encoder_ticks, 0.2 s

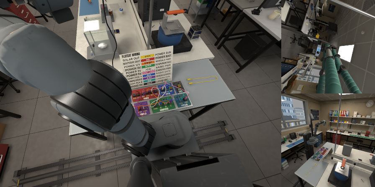R joints -94 40 7 67 -149 145 -133, 377 140 1629, 54 -84 -7, 75 44 49, 15. Torso joints 894. Base. Camera 3 159 1708, 46 -8 -89, -17 -98 0
978,2503,2126,2812,348,3696,529,15,894,0,0,2048

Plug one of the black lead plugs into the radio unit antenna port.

979,2503,2125,2813,350,3695,531,10,894,0,-6,2048
